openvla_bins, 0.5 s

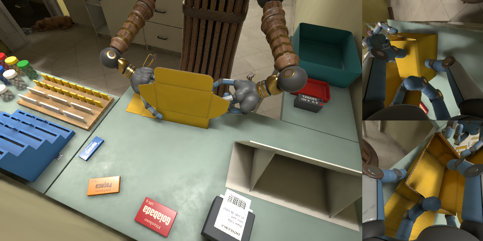R -60 -103 829, 79 52 32, -31 79 -52, 148, tips 0 -62 175, 90 0 179, 2 105 179, 26 0 113. L 144 -61 761, -73 25 63, 63 -10 77, 65, tips 0 22 179, 63 -4 180, 0 -63 179, 26 0 113. Base. Camera 1463, 1 -58 -82

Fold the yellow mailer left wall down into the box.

128 128 128 128 128 128 174 128 127 128 128 128 128 123 137 124 128 128 128 119 126 138 107 182 74 85 128 128 128 129 137 125 128 128 128 128 128 128 128 128 128
